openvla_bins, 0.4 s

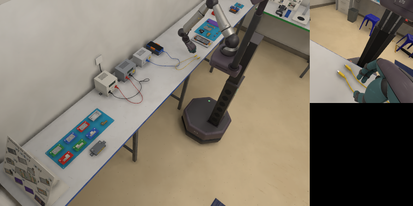R 347 -507 2326, 2 36 93, 83 51 -21, 26, tips 15 26 124, 23 67 125, 6 67 125, -10 40 66, -21 39 60. Base. Camera 1612, 8 -61 -79

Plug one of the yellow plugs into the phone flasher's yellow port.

153 137 152 115 157 152 69 128 128 128 128 128 128 128 128 128 128 128 128 128 128 128 128 128 128
